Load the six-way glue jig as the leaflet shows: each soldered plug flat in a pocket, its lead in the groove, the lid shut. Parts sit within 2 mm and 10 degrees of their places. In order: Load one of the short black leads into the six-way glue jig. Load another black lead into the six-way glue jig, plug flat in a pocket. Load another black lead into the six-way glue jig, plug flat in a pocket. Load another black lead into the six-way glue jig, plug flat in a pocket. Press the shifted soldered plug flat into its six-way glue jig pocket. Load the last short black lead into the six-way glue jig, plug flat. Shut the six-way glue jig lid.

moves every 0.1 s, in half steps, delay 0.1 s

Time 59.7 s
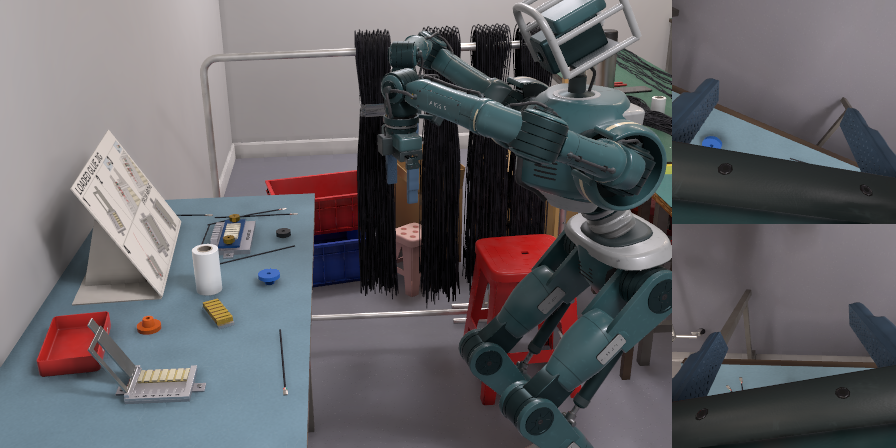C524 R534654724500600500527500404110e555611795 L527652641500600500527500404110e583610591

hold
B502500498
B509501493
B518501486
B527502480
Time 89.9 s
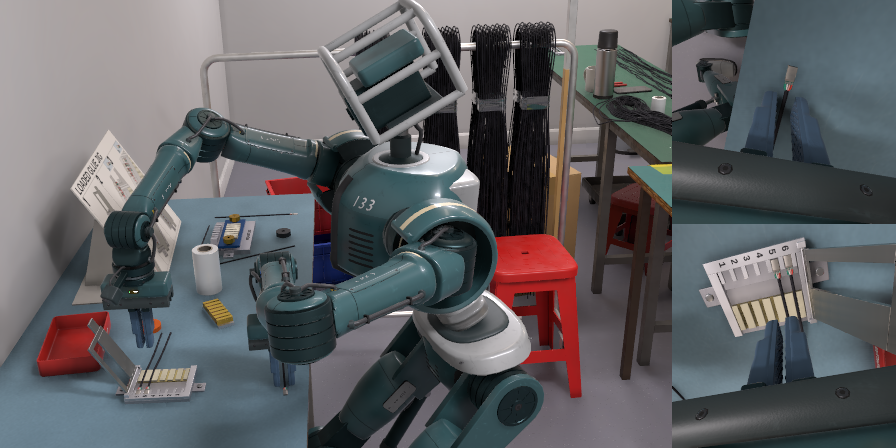C524 R409687558500600500400500499005e431614627 L470707554500600500401500490015e483637482

hold
L500504500500500500485
hold
hold
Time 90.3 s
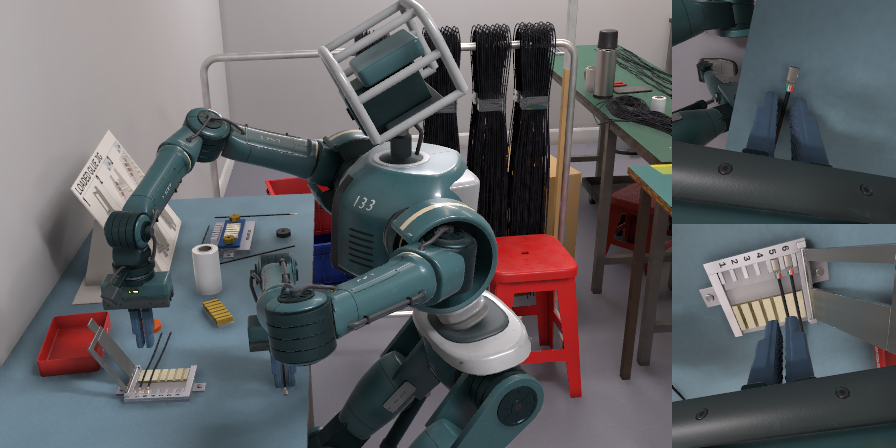C524 R409687558500600500400500499005e431614627 L470707554500600500400500490004e483637482

hold
hold
hold
R500496500 L499500498
R500486500e502482499 L499490498e500484500
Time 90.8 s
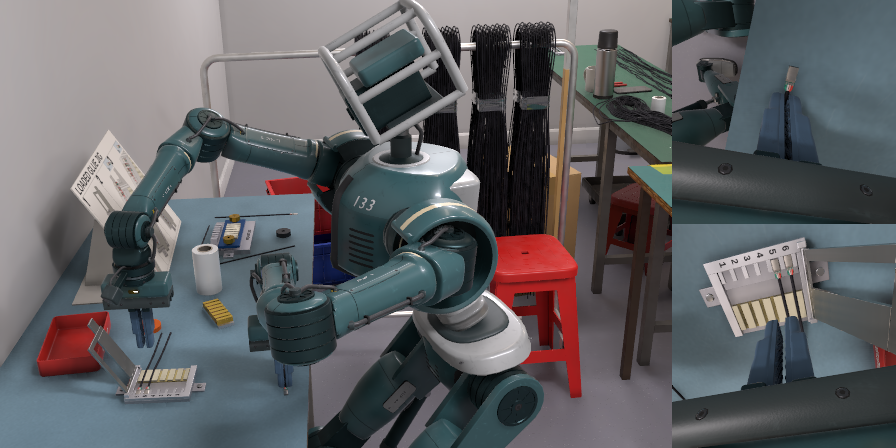C524 R409687558500600500400500499005e431614627 L470707554500600500400500490002e483637482

R500470500e502466499 L499472498e498468501
R500456500e502456499 L500456500e500456500
R500448500e501454502 L500448500e502452499
R500450500e501454502 L500448500e502452499
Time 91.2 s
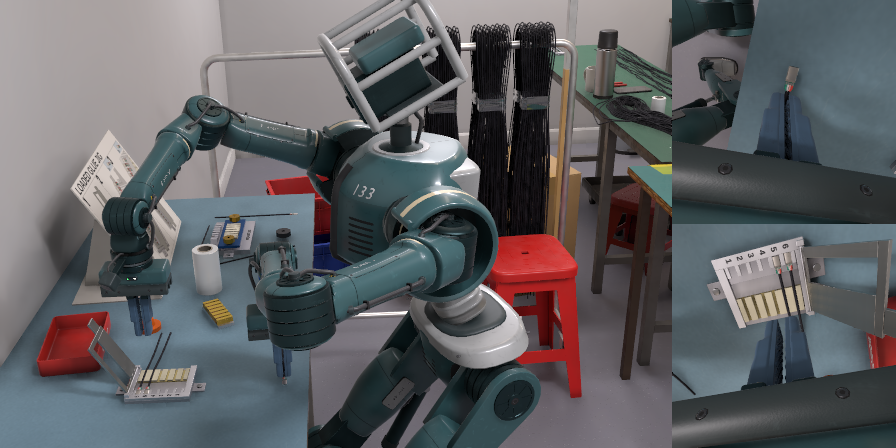C524 R409678558500600500400500499005e432605627 L469699554500600500400500490002e483628482

R500456500e500456500 L500456500e500456500
R500460500e500458500 L500458500e500458500
R500458500e500458500 L500458500e500458500
R500458500e500458500 L500458500e500458500
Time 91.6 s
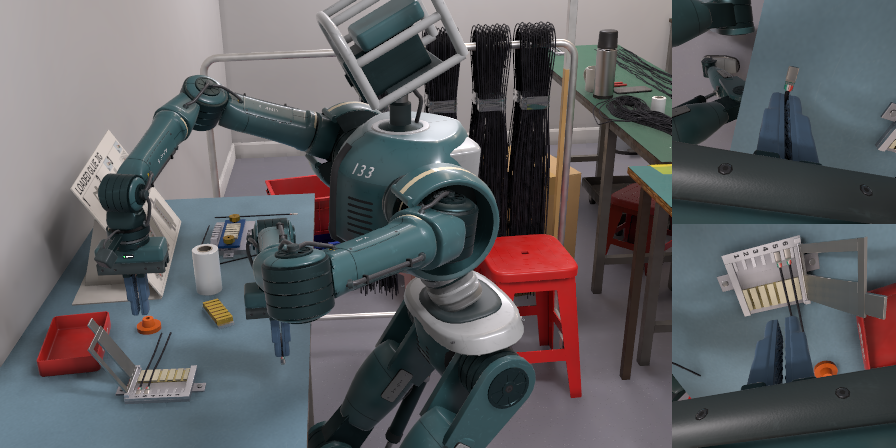C524 R409668558500600500400500499005e432596627 L470689554500600500400500490002e483619482

R500456500e500458500 L500458500e500458500
R500460500e500460500 L500460500e500460500
R498468501e499464498 L500468500e498464501
R498482501e497474499 L500482500e498476501
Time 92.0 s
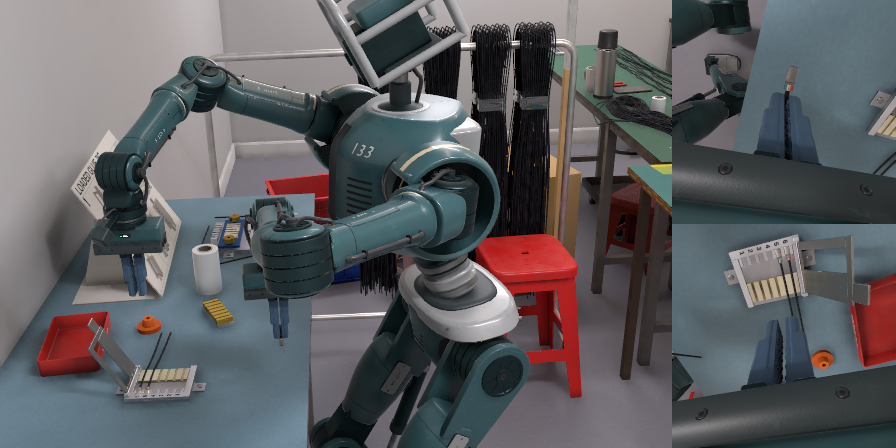C524 R409660558500600500400500499005e432587627 L470681554500600500400500490002e483610482

R500496500
hold
hold
hold
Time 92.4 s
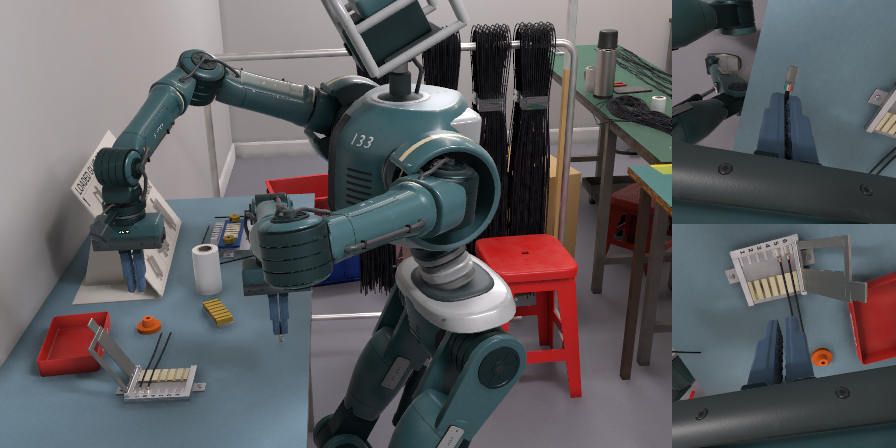C524 R409660558500600500400500499005e431586627 L470680554500600500400500490002e483609482

hold
R501500506500504500510 L496498500
R509506537500526500500 L467492500502502499500
R519512571500550500500 L433484499
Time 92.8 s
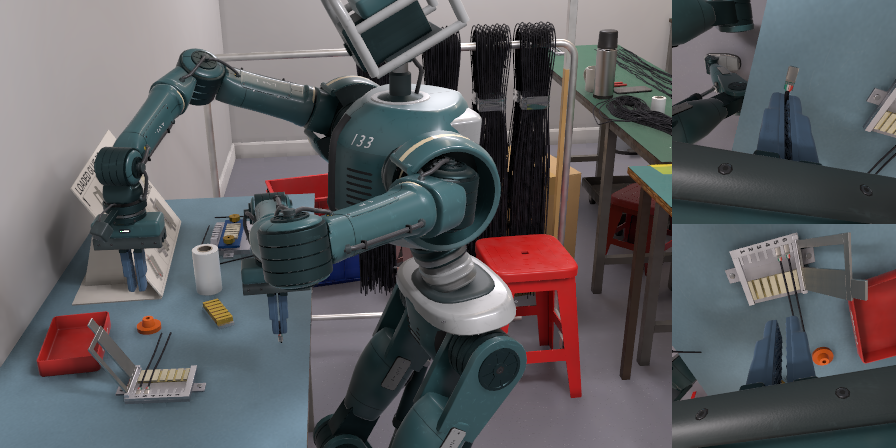C524 R410660561500600500400500507015e431585630 L467679554500600500400500491002e483609482

R524514594500566500500 L403476500503504501500
R527516603500572500500 L383472502503506501500
R528516608500574500500e508482599 L375470501503506501500
R529518610499576498500e504504608 L372470500504506502500e466490540
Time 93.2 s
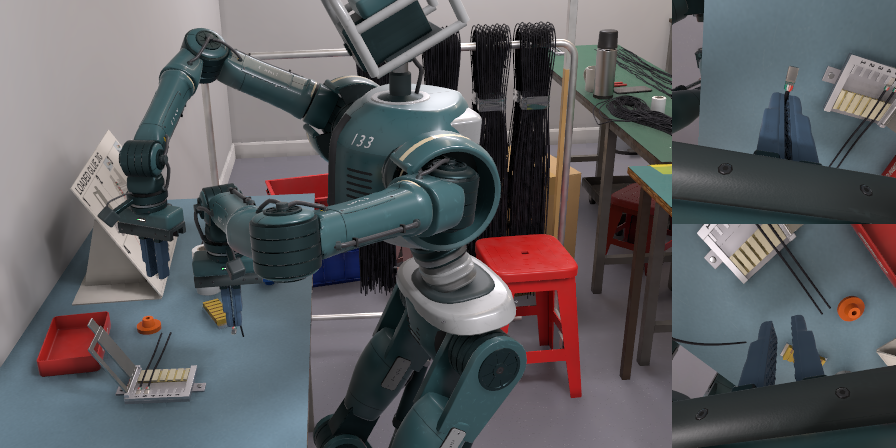C524 R415664582499600500416499555015e432579649 L443674554501600502400501494002e478608487

R528518608501576497500e505522613 L372470500504506502500e465492546
R529518607502576499500e510534614 L377476499504506502500e462500552
R529518607502576499500e519550620 L398506500503504501500e465516550
R527518606500576500500e531552620 L426542502504502502500e473530543
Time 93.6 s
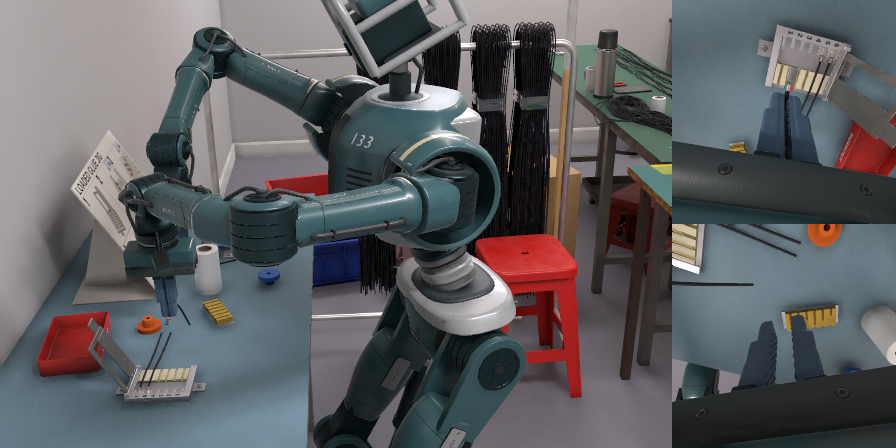C524 R421667605500600499459500591015e435585674 L418670554501600505400501498002e470608498

R527518606502576499500e542556615 L459572502504502502500
R528518608502576499500e554564612 L487588501
R528518608502576499500e568564608 L500596500501500502500
R528518608502576499500e581566598 L501594502
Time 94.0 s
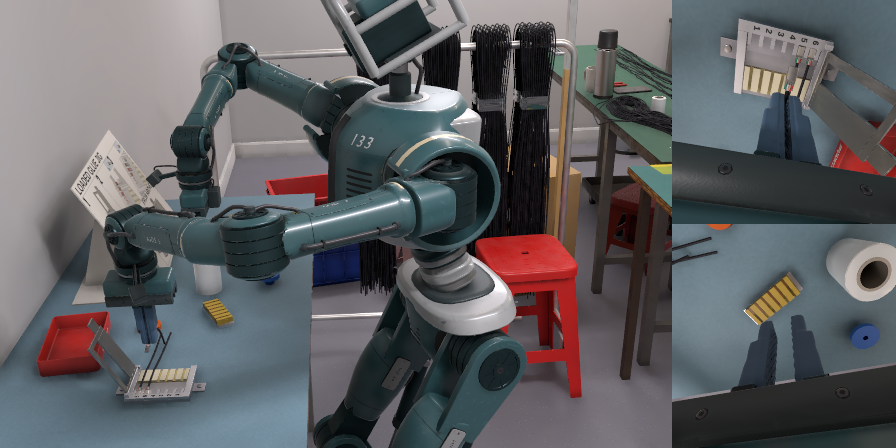C524 R426671629500600499514501599015e446599699 L413687555500600507400500499002e468618502

R527518606502576499500e592570591 L501586502503500501500
R525518607502576499500 L501572502
R526518609502576499500 L501542502
R528518608502576499500
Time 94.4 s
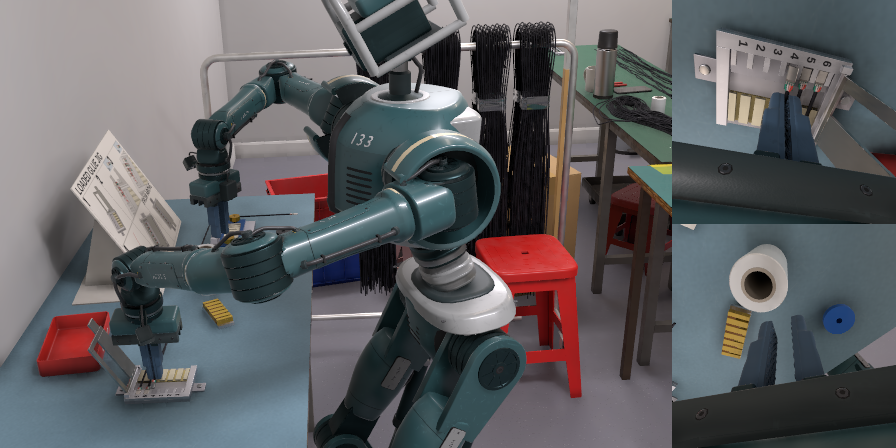C524 R432675651500600499565501576015e469613717 L413702555500600509400500499002e468626504

R526518609502576499500e625572537
R526520609502574499500
R525520607502574499500
R526518609502576499500e612548498
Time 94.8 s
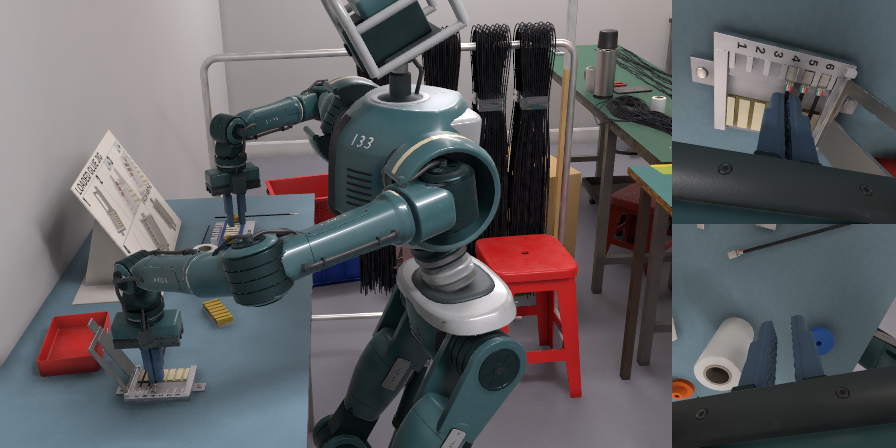C524 R438679675500600499595500530015e496627723 L413702555500600509400500499002e468626503

R527518611502576499500e600540489
R524518610502576499500e588534485
R524518610502576499500e574528482
R524518610500576500500e564522481
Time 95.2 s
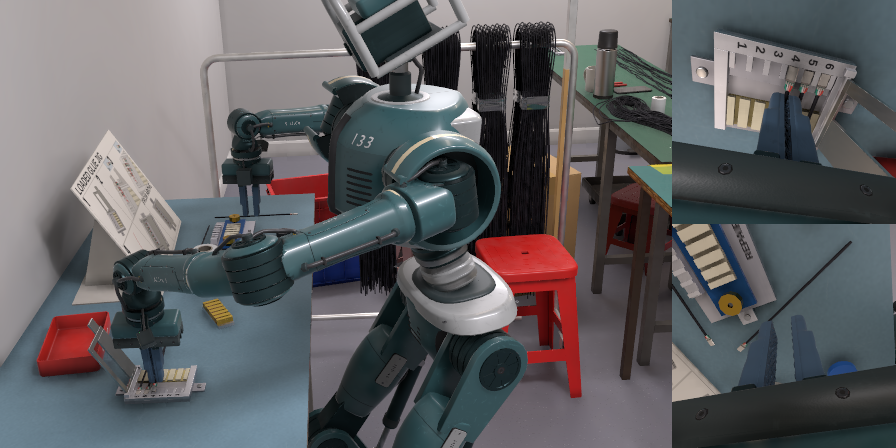C524 R444683698500600499597500474015e515635720 L413702555500600509400500499002e468626503

R527520611500574500500e553506486
R526518609502574499500e541486493
R526518609502576499500e529490494
R526518609503576501500e521504492
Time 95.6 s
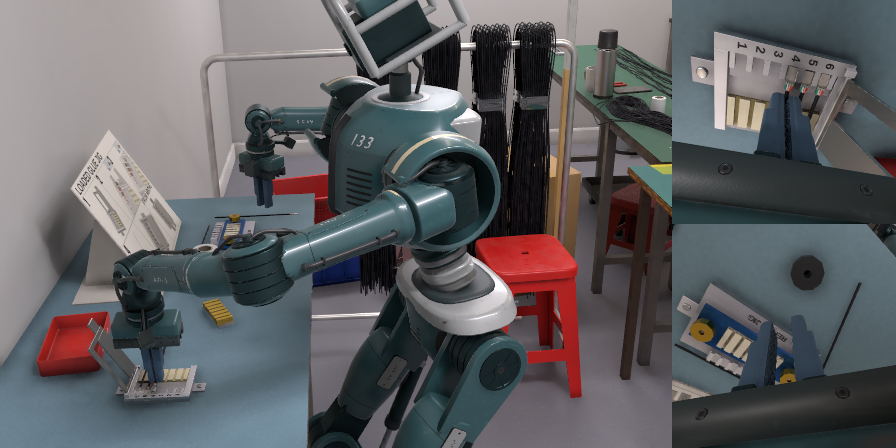C524 R450687721500600499568499427015e524635718 L413702555500600509400500499002e468626503

R526518609503574501500e512512493
R525518607502572499500e501510497
R525526600500570500500e494510499
R521536586501560502500e488512500
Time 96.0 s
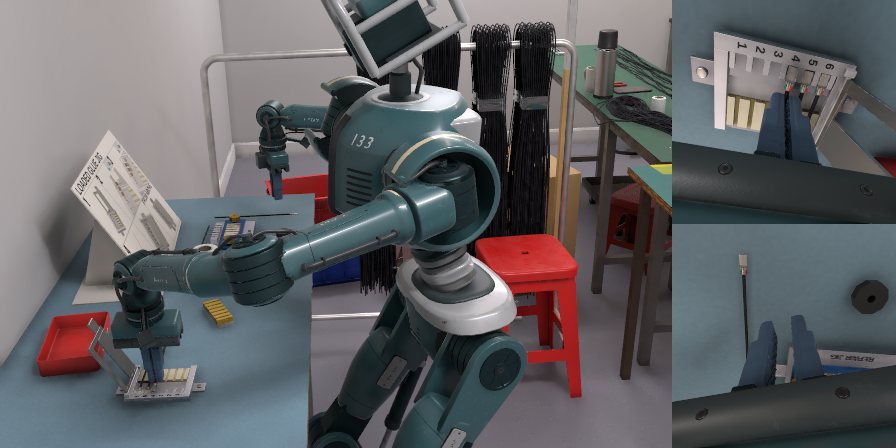C524 R455692744500600499520499402015e525637717 L413702555500600509400500499002e468626503

R512546554503538501500e490512499
R502550522502514499500e491518496
R498534504e493514497
Re500500500
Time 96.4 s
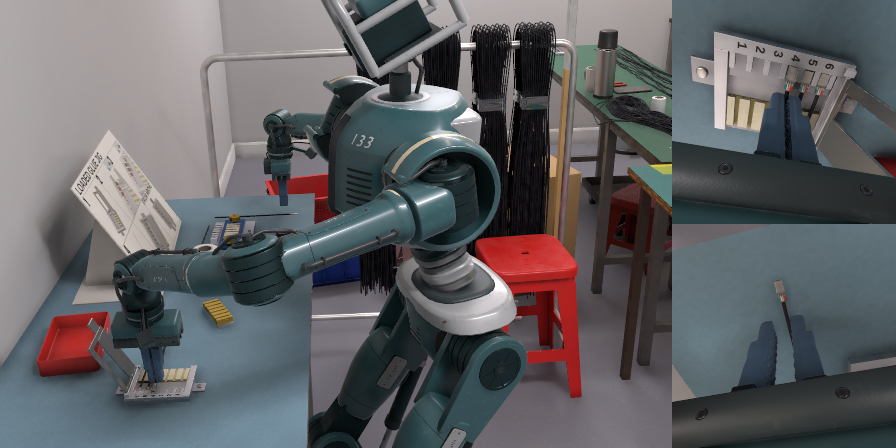C524 R457701751500600499503499400015e523640716 L413702555500600509400500499002e468626503

hold
L500500500
hold
L499502503
L499504506
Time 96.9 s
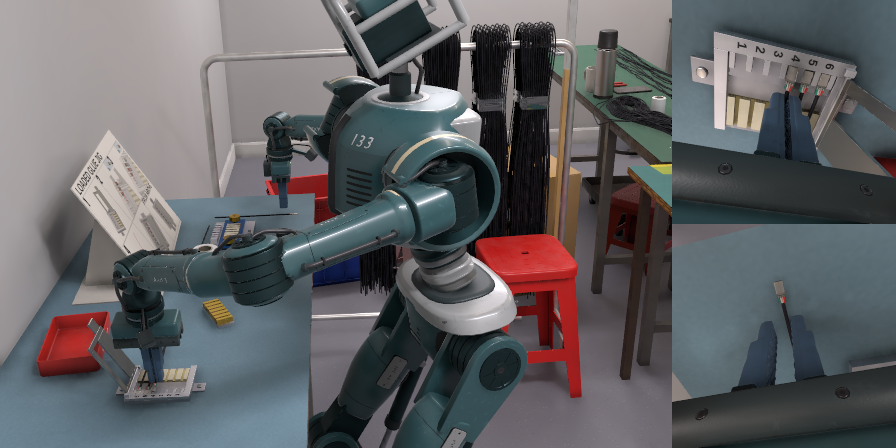C524 R457701751500600500503500400015e523640717 L413702555500600509400500499002e468626504

L500506504
L501506502
L500508500
L500508500
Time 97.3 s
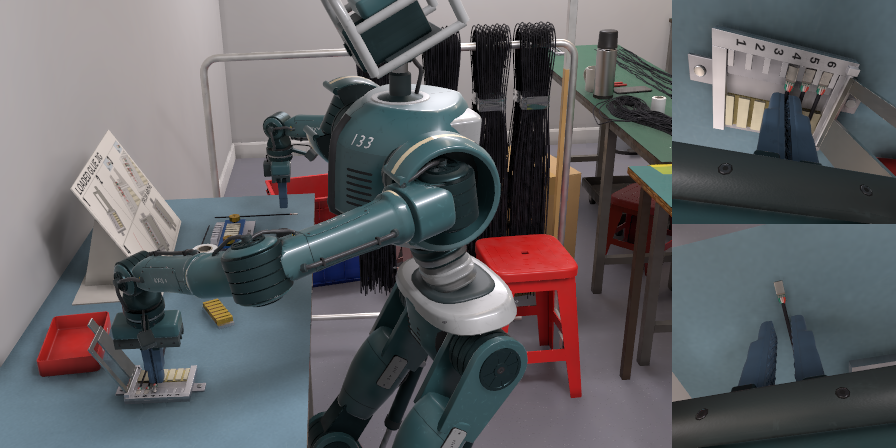C524 R457701751500600500503500400015e523640717 L413703556500600509400500499002e468627504

hold
hold
hold
hold
